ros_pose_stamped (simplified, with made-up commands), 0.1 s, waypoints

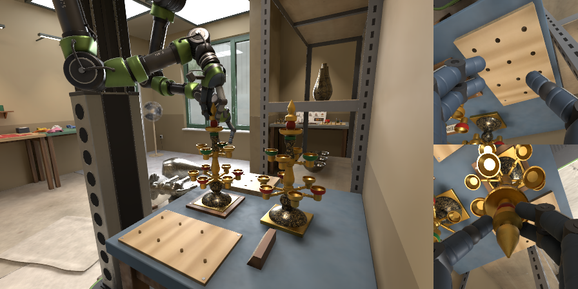R 400 3 298, -1 0 -100, -91 40 1, 22, tips 0 -20 144, 12 18 146, -12 19 146. L 305 241 168, 18 -10 -98, 50 86 0, 40, tips 0 29 145, 12 -28 147, -12 -28 146. Base. Camera 748 -556 333, -51 84 -19, 86 51 -3
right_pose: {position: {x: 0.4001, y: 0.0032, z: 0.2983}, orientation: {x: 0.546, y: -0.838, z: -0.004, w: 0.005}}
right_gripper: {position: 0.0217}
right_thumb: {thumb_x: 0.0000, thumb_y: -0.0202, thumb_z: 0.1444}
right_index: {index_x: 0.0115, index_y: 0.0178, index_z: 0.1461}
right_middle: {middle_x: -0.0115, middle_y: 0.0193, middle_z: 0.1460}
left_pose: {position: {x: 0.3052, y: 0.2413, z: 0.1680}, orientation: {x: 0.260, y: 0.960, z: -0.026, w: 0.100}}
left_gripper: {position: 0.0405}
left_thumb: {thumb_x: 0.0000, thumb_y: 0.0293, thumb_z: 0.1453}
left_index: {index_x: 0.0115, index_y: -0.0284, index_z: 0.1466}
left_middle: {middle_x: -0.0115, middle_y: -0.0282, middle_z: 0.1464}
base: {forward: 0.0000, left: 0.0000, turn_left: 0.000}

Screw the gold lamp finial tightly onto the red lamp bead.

right_pose: {position: {x: 0.4018, y: 0.0039, z: 0.2996}, orientation: {x: 0.352, y: -0.936, z: 0.000, w: 0.001}}
right_gripper: {position: 0.0080}
right_thumb: {thumb_x: 0.0000, thumb_y: -0.0197, thumb_z: 0.1444}
right_middle: {middle_x: -0.0115, middle_y: 0.0189, middle_z: 0.1460}
left_pose: {position: {x: 0.3050, y: 0.2413, z: 0.1681}, orientation: {x: 0.260, y: 0.960, z: -0.026, w: 0.100}}
left_gripper: {position: 0.0400}
left_thumb: {thumb_x: 0.0000, thumb_y: 0.0283, thumb_z: 0.1452}
left_index: {index_x: 0.0115, index_y: -0.0276, index_z: 0.1465}
left_middle: {middle_x: -0.0115, middle_y: -0.0278, middle_z: 0.1464}
base: {forward: 0.0003, left: 0.0002, turn_left: 0.000}
